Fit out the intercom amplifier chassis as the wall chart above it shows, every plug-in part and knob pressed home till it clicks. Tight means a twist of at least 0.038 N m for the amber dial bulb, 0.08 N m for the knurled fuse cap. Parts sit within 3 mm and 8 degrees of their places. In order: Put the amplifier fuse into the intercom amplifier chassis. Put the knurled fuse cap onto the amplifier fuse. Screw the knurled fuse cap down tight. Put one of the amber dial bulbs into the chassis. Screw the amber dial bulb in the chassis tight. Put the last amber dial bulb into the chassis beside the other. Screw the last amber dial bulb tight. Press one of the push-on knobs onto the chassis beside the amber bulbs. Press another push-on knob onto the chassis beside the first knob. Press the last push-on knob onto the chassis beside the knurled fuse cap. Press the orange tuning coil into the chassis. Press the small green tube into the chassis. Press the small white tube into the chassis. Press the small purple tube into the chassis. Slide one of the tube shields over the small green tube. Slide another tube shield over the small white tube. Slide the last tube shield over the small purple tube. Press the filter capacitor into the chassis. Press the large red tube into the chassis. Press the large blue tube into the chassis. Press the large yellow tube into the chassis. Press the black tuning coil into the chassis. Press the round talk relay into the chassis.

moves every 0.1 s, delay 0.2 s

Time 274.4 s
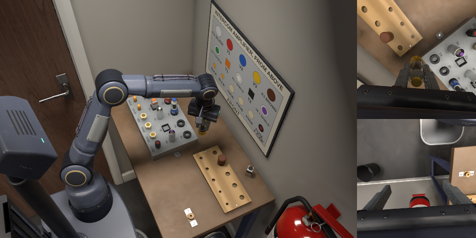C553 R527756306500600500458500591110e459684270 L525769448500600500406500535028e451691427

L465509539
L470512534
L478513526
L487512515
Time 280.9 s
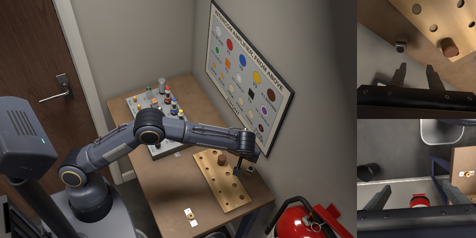C553 R527756306500600500458500591110e459684270 L572787418517592535411499545042e485713400

L508508495502501498500
hold
hold
hold
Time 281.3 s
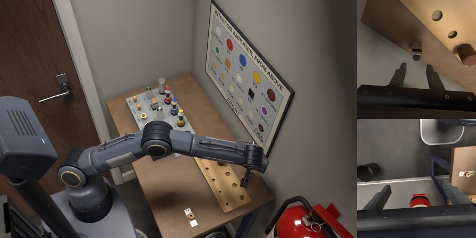C553 R527756306500600500458500591110e459684270 L577790414521590539412500547042e489718396

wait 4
L498500501
hold
hold
L499499501
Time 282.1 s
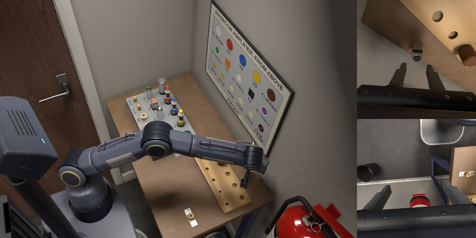C553 R527756306500600500458500591110e459684270 L576790414521590539412500547042e488717396

hold
L499500500
L499503500500499500500
L499509499500498500500
L499515500
L499518500
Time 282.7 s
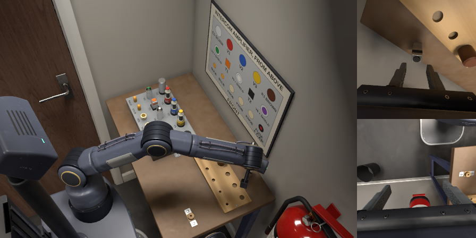C553 R527756306500600500458500591110e459684270 L577792414520590539411500546042e489719396

L498518501
L498514501
L499508501
L499504501
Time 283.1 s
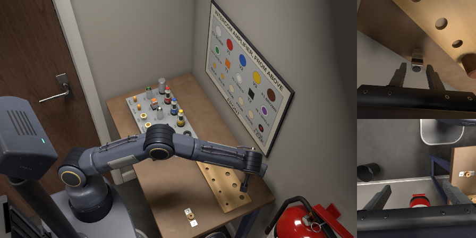C553 R527756306500600500458500591110e459684270 L577799414520590539411500545042e491721395

L499501500
hold
L499500500500500500460
L499499501500500500460
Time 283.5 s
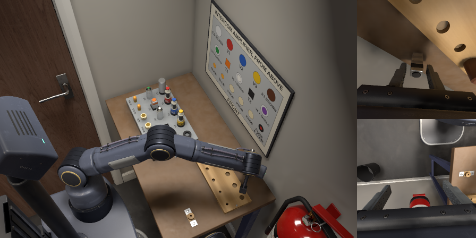C553 R527756306500600500458500591110e459684270 L577801414520590539411500545042e491722395

L498499501500500500460
hold
L499499500500500500461
hold
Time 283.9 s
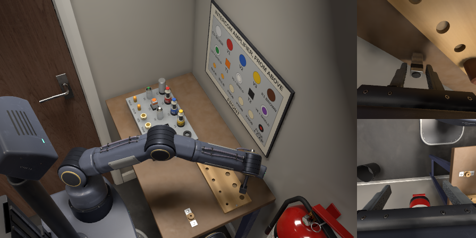C553 R527756306500600500458500591110e459684270 L576801414520590539411500545025e491722395

hold
L498493501500501500500
L497486501500503500500
L494474503500505499500
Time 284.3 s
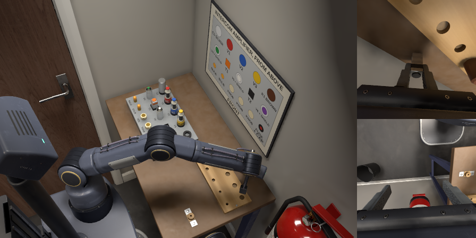C553 R527756306500600500458500591110e459684270 L577800414520590539411499546023e491721395

L489465506500507499500e483474512
L481462511500508500500e476467517
L472464517500508501500
L464470521500508501500
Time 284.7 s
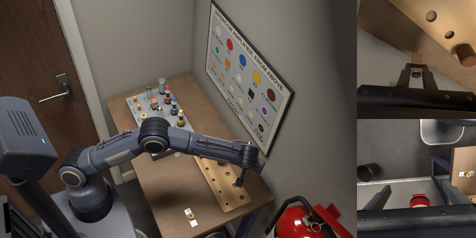C553 R527756306500600501458500591110e459684270 L572787417524590537416500554023e483711400

L457474524500508500500
L454479526500507500500
L452482528500507500500
L452485528500507501500
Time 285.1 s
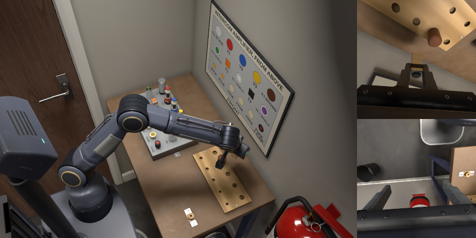C553 R527756306500600500458500591110e459684270 L556776426528590534423500563023e466695408

L451487528500508501500
L451488528500508500500
L451488528500508500500
L451488528500507500500
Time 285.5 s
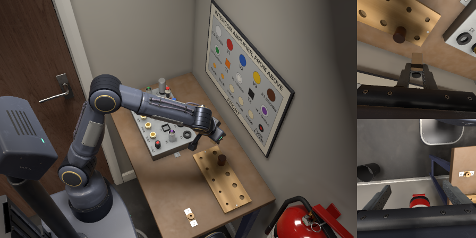C553 R527756306500600500458500591110e459684270 L536771438532590531431500572023e446685418

L451488528500507501500
L451490528500508501500
L451493528500508501500
L454499526500508500500
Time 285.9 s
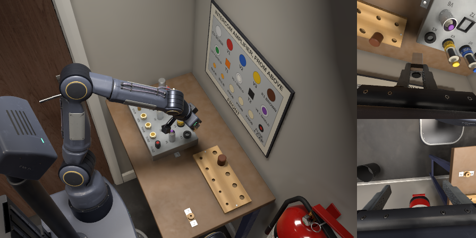C553 R527756306500600500458500591110e459684270 L515766450535590527439500579023e424682423

L457505524500508500500
L463512520500507500500
L471519516500507500500
L480525511500508500500
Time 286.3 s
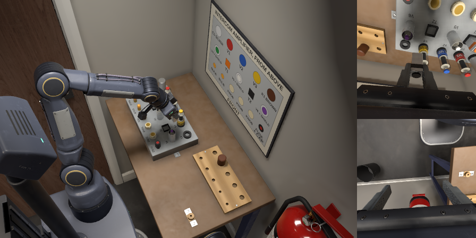C553 R527756306500600500458500591110e459684270 L498768460538590523449500586023e409682423

L488527506500508500500
L493522503500505501500
L497515500500503501500
hold
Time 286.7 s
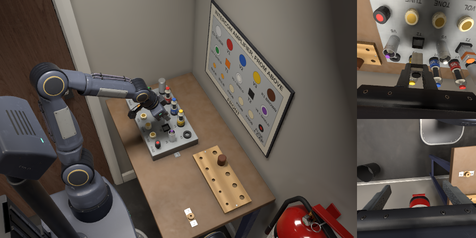C553 R527756306500600500458500591110e459684270 L492779463540590519457500590023e411682424

L499502500
hold
hold
L499499499
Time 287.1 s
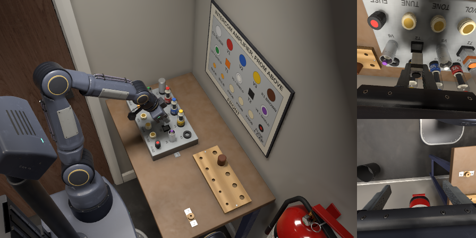C553 R527756306500600500458500591110e459684270 L492781463540590518458500591023e412682425

hold
L499502499
L500508498
L500513498
L500514499
L499511500500500499500
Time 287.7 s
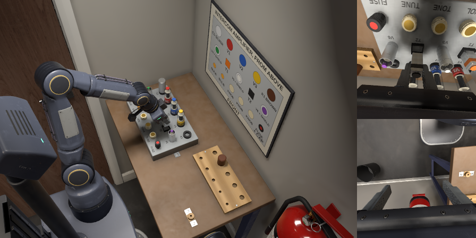C553 R527756306500600500458500591110e459684270 L493784463539590518459500591023e414682426

L499508499
L499505499
L499504500
L500505500
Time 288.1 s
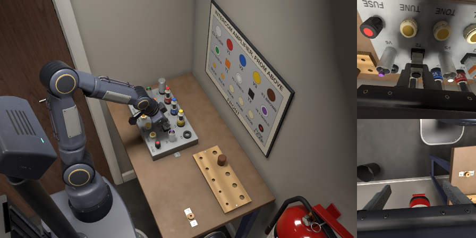C553 R527756306500600500458500591110e459684270 L492788463540590518459500591023e416683427

L500504499
L500504499
L499505499
L499507500
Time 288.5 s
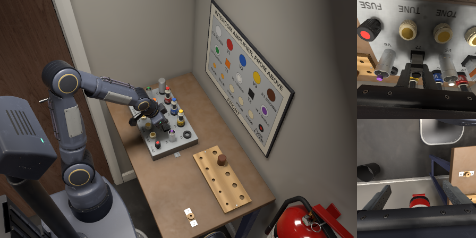C553 R527756306500600500458500591110e459684270 L493789463540590518458500591023e418683427

L500509500
L500509500
L500509499
L500506499
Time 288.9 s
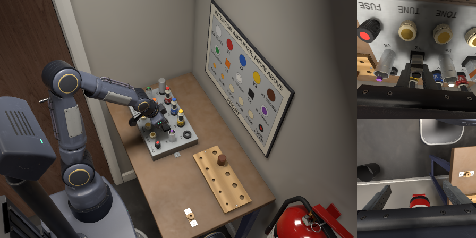C553 R527756306500600501458500591110e459684270 L492790463541590518459500591023e418683427

L500502499
L500499499
hold
hold
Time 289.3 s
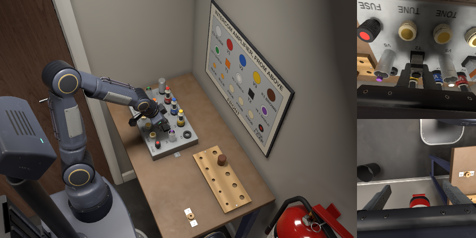C553 R527756306500600500458500591110e459684270 L492790463540590518459500591023e418683427

hold
L500499499500500500513
hold
hold
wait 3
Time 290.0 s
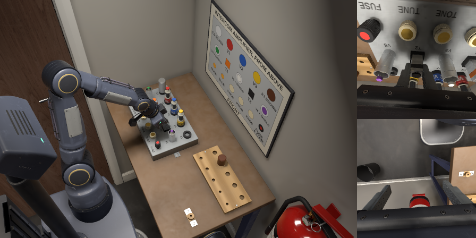C553 R527756306500600500458500591110e459684270 L492789463540590518459500591027e418683427

L499498500
L499493500
L499485500
L499475499499500502500
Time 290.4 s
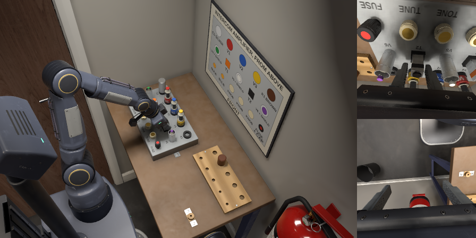C553 R527756306500600500458500591110e459684270 L493789463540590518459500591036e417683427

L501467497498500504513
L507468492497500507500
L515473487496500510500
L526483480495500512500
